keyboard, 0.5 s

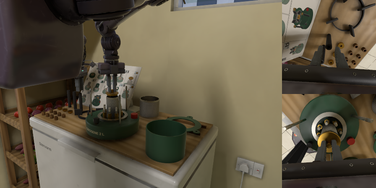R -128 202 849, 0 100 0, 90 0 43, 13. L -351 259 1085, 0 100 0, -25 0 -97, 29. Base. Camera 407, 0 25 97, 100 -2 0

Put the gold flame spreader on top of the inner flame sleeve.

R> d1 f8 x4
